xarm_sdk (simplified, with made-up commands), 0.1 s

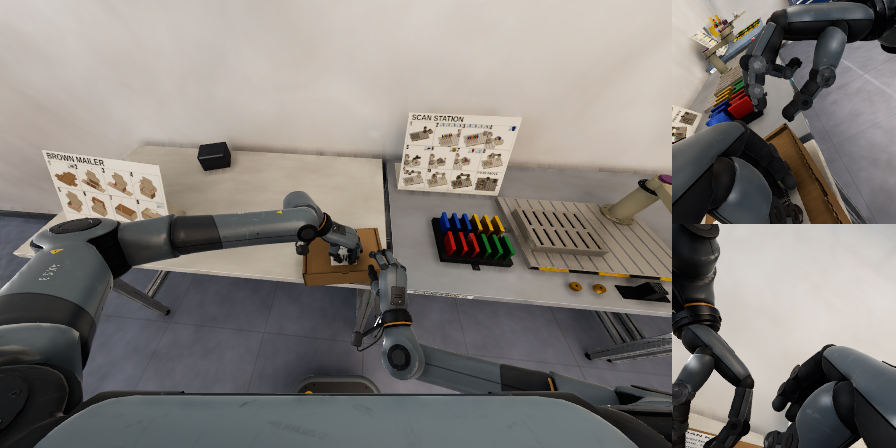R 414 -98 150, 84 21 -51, 54 -21 81, 19, tips 17 29 124, 25 64 124, 6 65 124, -13 40 66. L 456 -26 97, -7 -3 -100, -7 100 -3, 13, tips 17 -32 123, 25 -62 125, 6 -62 124, -14 -63 121. Base. Head 0 51. Camera 125 0 671, 63 0 -78, 0 -100 0
right.set_servo_cartesian([414.4, -98.5, 150.3, 122.0, -17.2, 93.8])
right.set_gripper_position(171)
right.move_thumb(17.0, 28.8, 123.6)
right.move_index(25.1, 64.5, 124.2)
right.move_middle(5.6, 64.7, 124.4)
right.move_ring(-13.1, 40.1, 66.5)
left.set_servo_cartesian([455.9, -26.2, 97.2, -178.3, -4.0, -176.2])
left.set_gripper_position(119)
left.move_thumb(17.2, -31.9, 123.5)
left.move_index(24.8, -61.7, 125.0)
left.move_middle(5.6, -61.8, 124.1)
left.move_ring(-14.0, -62.6, 121.0)
base.move(0.0, 0.0, 0.0)
head.move(0.1, 51.2)

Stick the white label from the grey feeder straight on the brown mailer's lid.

right.set_servo_cartesian([415.5, -103.6, 151.2, 121.9, -17.2, 93.8])
right.move_thumb(17.8, 28.3, 123.2)
right.move_index(25.0, 65.4, 124.3)
right.move_middle(5.6, 64.8, 124.4)
right.move_ring(-13.2, 40.1, 66.6)
left.set_servo_cartesian([456.0, -25.1, 93.3, -178.5, -4.2, -176.2])
left.set_gripper_position(127)
left.move_thumb(17.0, -31.3, 123.6)
left.move_index(24.7, -61.9, 125.0)
left.move_middle(5.6, -62.7, 124.7)
left.move_ring(-14.4, -62.5, 121.0)
head.move(-0.1, 51.2)
